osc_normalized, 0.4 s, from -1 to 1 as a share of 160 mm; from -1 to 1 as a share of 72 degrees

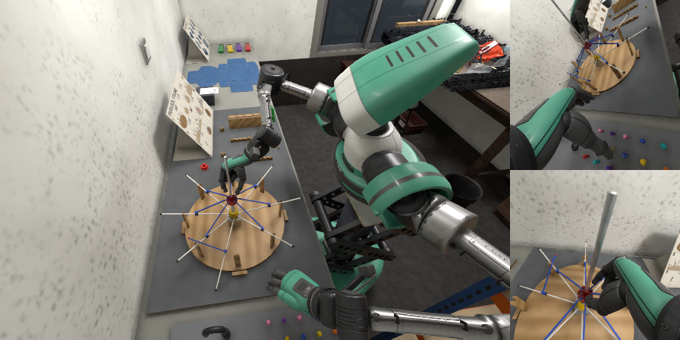R 514 5 197, 15 39 -91, 93 -37 0, 13, tips 15 27 124, 15 67 126, 6 43 73, -10 41 63, -21 38 58. L 379 349 177, 0 1 -100, -57 82 1, 96, tips 15 12 123, 21 -106 124, 4 -106 125, -12 -107 122, -28 -104 102. Base. Camera 494 516 826, -8 -68 -73, -99 14 -2

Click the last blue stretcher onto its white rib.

[0.104, -0.140, 0.324, -0.068, 0.049, 0.085, 0.89, 0.000, 0.041, 0.000, 0.001, -0.039, 0.001, -0.001, -0.001, 0.006, 0.000, -0.001, 0.023, -0.003, 0.007, 0.010, 0.000, 0.000, 0.000, 0.000, 0.000, 0.000, -1.00, 0.000, 0.000, 0.000, 0.000, 0.000, 0.000, 0.000, 0.000, 0.000, 0.000, 0.000, 0.000, 0.000, 0.000, 0.000, 0.000, 0.000, 0.000]
